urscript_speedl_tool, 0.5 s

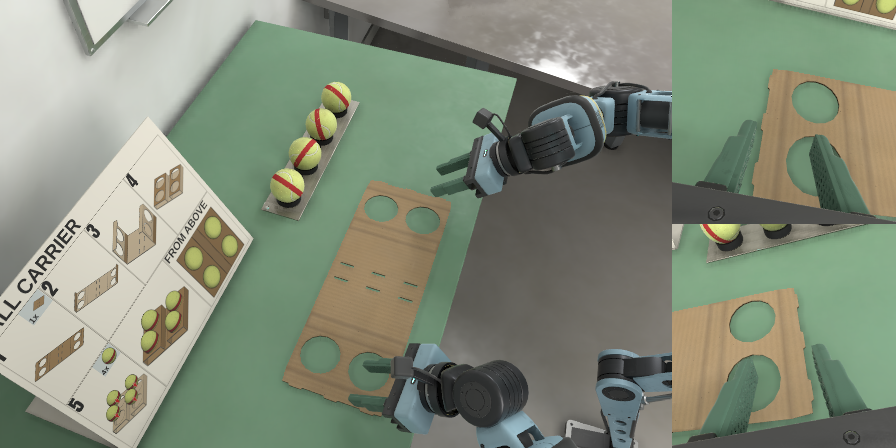R 193 831 724, -72 66 20, 29 3 96, 47. L 39 834 330, -71 64 31, 40 0 92, 46. Base. Camera 904, 0 80 60, 100 1 0

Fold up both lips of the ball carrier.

speedl(in_tool([-0.016, -0.001, 0.042, -0.11, 0.02, 0.04]), a=5) # right
rq_move(153) # right
speedl(in_tool([-0.020, -0.003, 0.030, 0.08, -0.01, -0.06]), a=5) # left
rq_move(156) # left
set_base([0.000, 0.000, 0.000])
